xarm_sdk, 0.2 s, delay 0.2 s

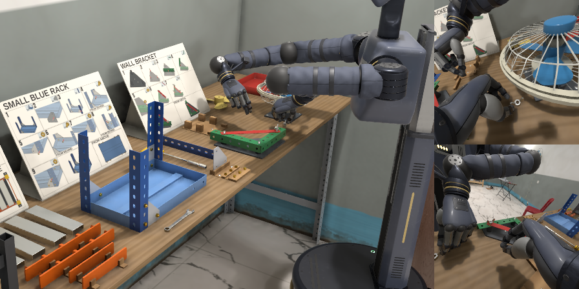R 498 -108 886, -47 12 -88, -25 93 26, 0, tips 9 44 124, 21 47 122, 6 44 69, -10 42 61, -21 40 55. L 357 -178 834, -6 -35 -93, -97 26 -3, 7, tips 15 -31 125, 15 -62 125, 6 -44 74, -10 -40 66, -21 -39 59. Base. Camera 464 2002 1638, 6 -92 -39, -99 -9 5
right.set_servo_cartesian([498.3, -108.0, 885.6, 163.5, -23.9, -158.1])
right.set_gripper_position(0)
right.move_thumb(9.5, 44.0, 124.3)
right.move_index(21.3, 47.0, 122.3)
right.move_middle(6.1, 44.2, 68.5)
right.move_ring(-10.0, 41.7, 60.7)
right.move_little(-21.3, 40.3, 55.1)
left.set_servo_cartesian([357.1, -178.3, 834.3, -177.9, -20.9, -105.7])
left.set_gripper_position(59)
left.move_thumb(15.2, -31.4, 124.5)
left.move_index(15.4, -62.1, 125.0)
left.move_middle(6.4, -43.9, 74.3)
left.move_ring(-9.8, -40.2, 66.0)
left.move_little(-21.3, -39.2, 59.4)
base.move(0.0, 0.0, 0.0)

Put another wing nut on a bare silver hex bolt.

right.set_servo_cartesian([498.0, -107.6, 884.9, 163.6, -23.9, -158.1])
right.move_thumb(11.5, 44.2, 124.4)
right.move_index(21.1, 47.5, 122.1)
right.move_middle(6.2, 43.7, 68.0)
right.move_ring(-10.2, 41.7, 60.0)
right.move_little(-21.5, 40.4, 54.5)
left.set_servo_cartesian([356.2, -183.4, 819.1, -177.9, -21.0, -105.9])
left.set_gripper_position(58)
left.move_thumb(15.2, -31.6, 124.7)
left.move_index(15.2, -62.5, 125.0)
left.move_middle(6.4, -43.9, 74.2)
left.move_ring(-9.8, -40.2, 66.1)
left.move_little(-20.6, -38.8, 59.4)
